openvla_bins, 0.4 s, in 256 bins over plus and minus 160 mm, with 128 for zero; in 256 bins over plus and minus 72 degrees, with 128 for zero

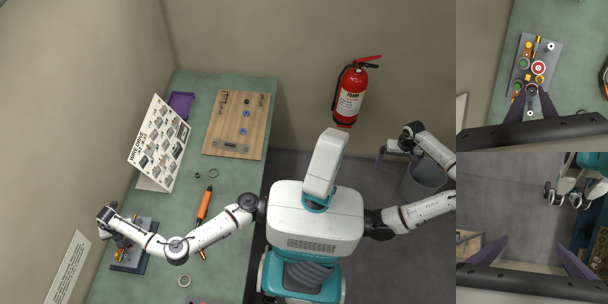R 711 67 1581, 7 57 82, -98 -11 16, 128. L -431 388 1577, 7 57 81, 97 -25 9, 33. Base. Camera 1600, -7 -57 -82

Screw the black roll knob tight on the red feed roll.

128 128 128 128 128 128 255 128 128 128 128 128 127 0 128 128 128
